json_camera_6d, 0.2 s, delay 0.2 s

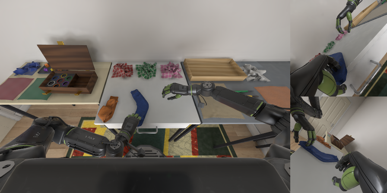R 138 4 620, -47 40 78, -85 -45 -28, 24, tips 15 27 124, 21 66 125, 4 67 125, -13 67 122, -27 68 110. L -49 169 585, 11 25 96, -31 93 -21, 47, tips 15 -16 124, 21 -78 125, 4 -78 125, -13 -78 122, -27 -80 109. Base. Head 0 55. Camera 1362, 0 -57 -82
{"right": {"position": [0.138, 0.004, 0.620], "rotation": [-0.243, 0.794, -0.558, -0.846, -0.455, -0.278], "gripper": 0.024, "thumb": [0.015, 0.027, 0.124], "index": [0.021, 0.066, 0.125], "middle": [0.004, 0.067, 0.125], "ring": [-0.013, 0.067, 0.122], "little": [-0.027, 0.068, 0.110]}, "left": {"position": [-0.049, 0.169, 0.585], "rotation": [0.943, 0.275, -0.185, -0.311, 0.928, -0.206], "gripper": 0.047, "thumb": [0.015, -0.016, 0.124], "index": [0.021, -0.078, 0.125], "middle": [0.004, -0.078, 0.125], "ring": [-0.013, -0.078, 0.122], "little": [-0.027, -0.080, 0.109]}, "base": [0.000, 0.000, 0.000], "head": [-0.002, 0.961]}

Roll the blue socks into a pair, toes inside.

{"right": {"position": [0.138, 0.004, 0.620], "rotation": [-0.243, 0.794, -0.558, -0.846, -0.455, -0.279], "gripper": 0.024, "thumb": [0.015, 0.027, 0.124], "index": [0.021, 0.066, 0.125], "middle": [0.004, 0.067, 0.125], "ring": [-0.012, 0.067, 0.122], "little": [-0.027, 0.069, 0.110]}, "left": {"position": [-0.049, 0.168, 0.589], "rotation": [0.943, 0.273, -0.189, -0.308, 0.932, -0.191], "gripper": 0.046, "thumb": [0.015, -0.016, 0.124], "index": [0.021, -0.077, 0.126], "middle": [0.004, -0.077, 0.126], "ring": [-0.013, -0.078, 0.122], "little": [-0.027, -0.080, 0.109]}, "base": [0.000, 0.000, 0.000], "head": [-0.004, 0.961]}
